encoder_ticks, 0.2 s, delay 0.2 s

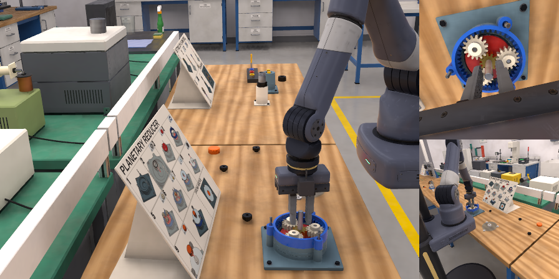R joints -41 50 98 0 32 125, 369 270 83, 0 0 -100, -100 -10 0, 24. Torso joints 595. Base. Camera 526 1256 655, 4 -93 -36, -100 -3 -3
1582,2613,3169,2052,2412,3470,24,595,0,0,2048

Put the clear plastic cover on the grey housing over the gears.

1583,2605,3170,2052,2419,3470,19,595,0,0,2048
